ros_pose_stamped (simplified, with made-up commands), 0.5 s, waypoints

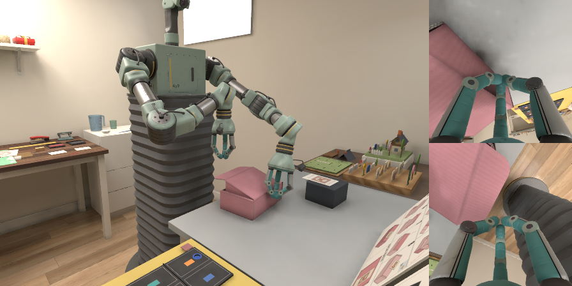R 365 -9 962, 0 1 -100, -100 -7 0, 5, tips 0 -11 147, 9 5 147, -9 5 147. L 597 9 860, 2 -31 -95, 100 7 0, 0, tips 0 9 143, 7 0 142, -4 -1 143. Base. Camera 1034 -722 1236, -69 69 -22, 70 71 1
right_pose: {position: {x: 0.3652, y: -0.0092, z: 0.9616}, orientation: {x: -0.732, y: 0.682, z: 0.002, w: 0.003}}
right_gripper: {position: 0.0053}
right_thumb: {thumb_x: 0.0000, thumb_y: -0.0111, thumb_z: 0.1466}
right_index: {index_x: 0.0089, index_y: 0.0051, index_z: 0.1465}
right_middle: {middle_x: -0.0093, middle_y: 0.0052, middle_z: 0.1465}
left_pose: {position: {x: 0.5974, y: 0.0086, z: 0.8598}, orientation: {x: 0.672, y: 0.724, z: -0.108, w: 0.114}}
left_gripper: {position: 0.0000}
left_thumb: {thumb_x: 0.0000, thumb_y: 0.0090, thumb_z: 0.1431}
left_index: {index_x: 0.0070, index_y: 0.0001, index_z: 0.1418}
left_middle: {middle_x: -0.0038, middle_y: -0.0011, middle_z: 0.1428}
base: {forward: 0.0000, left: 0.0000, turn_left: 0.000}

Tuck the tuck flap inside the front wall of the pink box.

right_pose: {position: {x: 0.3652, y: -0.0090, z: 0.9616}, orientation: {x: -0.732, y: 0.682, z: 0.002, w: 0.003}}
right_thumb: {thumb_x: 0.0000, thumb_y: -0.0114, thumb_z: 0.1470}
right_index: {index_x: 0.0088, index_y: 0.0049, index_z: 0.1465}
right_middle: {middle_x: -0.0101, middle_y: 0.0049, middle_z: 0.1464}
left_thumb: {thumb_x: 0.0000, thumb_y: 0.0064, thumb_z: 0.1404}
left_index: {index_x: 0.0024, index_y: 0.0020, index_z: 0.1380}
left_middle: {middle_x: 0.0023, middle_y: 0.0017, middle_z: 0.1382}
